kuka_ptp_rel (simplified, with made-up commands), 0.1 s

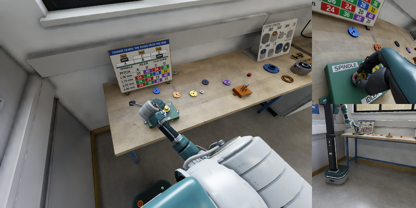R joints 3 14 -12 106 -24 -86 64, 490 -250 932, 6 -6 -100, 61 -79 8, 10, tips 18 32 124, 24 55 125, 6 59 126, -10 41 56, -22 41 51. Torso joints 885. Base. Head -30 54. Camera 119 -39 1597, 51 -29 -81, -50 -87 0

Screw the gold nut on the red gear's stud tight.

PTP_REL {A1 3.57, A2 -3.41, A3 1.15, A4 -4.49, A5 -3.89, A6 -6.66, A7 7.32}
GRIP(0.0)
SET_thumb({thumb_x -2.0, thumb_y -0.5, thumb_z 0.2})
SET_ring({ring_x 0.1, ring_y 1.9, ring_z -0.7})
SET_little({little_x -0.3, little_y 1.0, little_z 0.2})
